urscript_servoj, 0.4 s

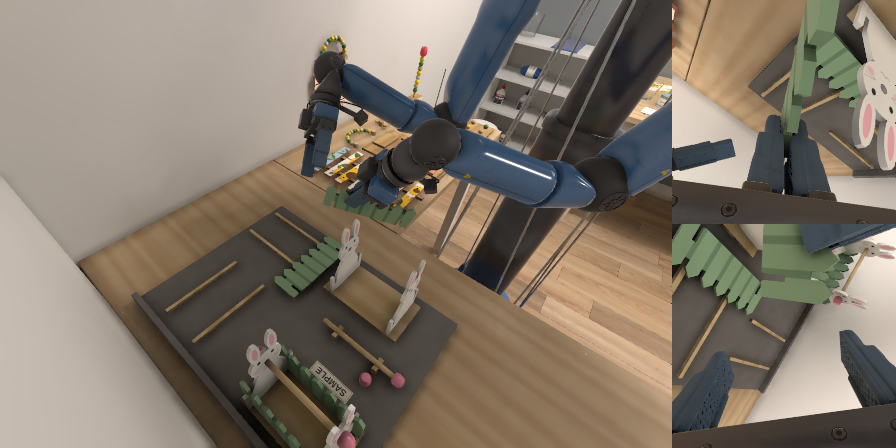R joints 44 3 114 50 -99 5, 475 -366 1037, 64 44 -63, 27 65 71, 93. L joints -43 26 84 23 -82 -9, 460 -257 1008, 7 -58 -81, 83 49 -28, 9. Torso joints 763. Base. Camera 869 56 1438, -53 -47 -70, -70 72 5
servoj([0.7741, 0.0480, 1.9974, 0.8735, -1.7267, 0.0929]) # right
rq_move(4) # right
servoj([-0.7519, 0.4453, 1.4722, 0.3931, -1.4234, -0.1586]) # left
rq_move(230) # left
set_torso([0.763])
set_base([0.000, 0.000, 0.0000])

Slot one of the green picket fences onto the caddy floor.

servoj([0.5226, 0.0768, 1.8171, 0.5645, -1.5581, -0.1898]) # right
servoj([-0.6987, 0.3581, 1.4667, 0.3211, -1.4960, -0.6726]) # left
rq_move(255) # left
set_base([0.000, 0.000, -0.0003])
